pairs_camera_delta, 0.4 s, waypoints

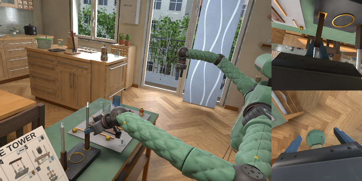R 365 -113 1553, -9 93 35, 51 -26 82, 110. L -232 196 902, -78 40 48, -39 28 -87, 17. Base. Camera 660, 10 -93 -35

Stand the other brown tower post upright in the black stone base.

R: position x=+0 y=+0 z=+0 | L: position x=-2 y=+21 z=+8 rotation rx=+0.2 ry=+0.2 rz=-0.5 grip=-17
